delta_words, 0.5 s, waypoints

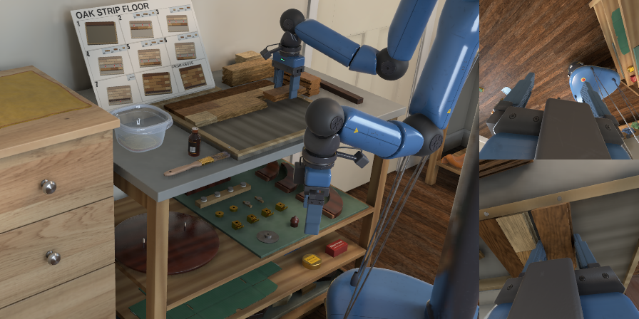R 197 772 2021, 1 100 0, 66 0 -75, 56. L 200 738 1223, 0 100 0, 7 0 100, 94. Base. Camera 1626, 3 45 89, 100 -7 0

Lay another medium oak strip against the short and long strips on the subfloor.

R down 6 near 1 tipaway 0 close 10 L right 0 B500500500
